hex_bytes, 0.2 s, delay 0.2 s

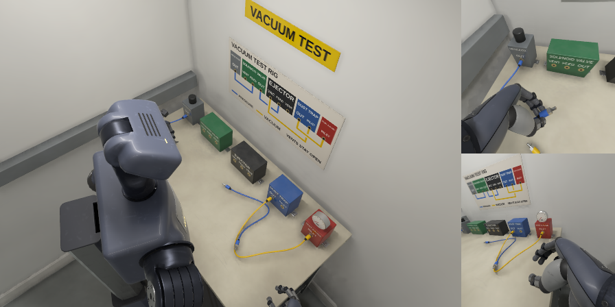R 154 1113 270, -41 67 62, 76 -13 63, 26, tips 15 26 125, 24 67 125, 6 68 125, -10 40 66, -21 39 60. L -269 1139 946, 32 87 -38, -22 -32 -92, 7, tips 14 -34 124, 24 -57 125, 7 -55 125, -10 -42 56, -22 -42 51. Base. Camera 1246, 1 79 61, 100 -1 0

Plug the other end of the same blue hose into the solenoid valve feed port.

800800800800800800BAD8008008008008008008008008008008008008008008008A77D986078986D65BFFF800800800800800800800800800800800800800800800800800800
